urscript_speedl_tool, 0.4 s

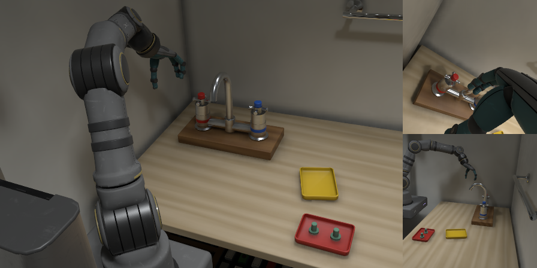R -134 510 1077, 0 100 0, 74 0 68, 70, tips 13 -2 105, 18 81 106, 4 81 106. Base. Camera 763, -4 54 84, 100 8 0

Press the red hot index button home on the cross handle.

halt
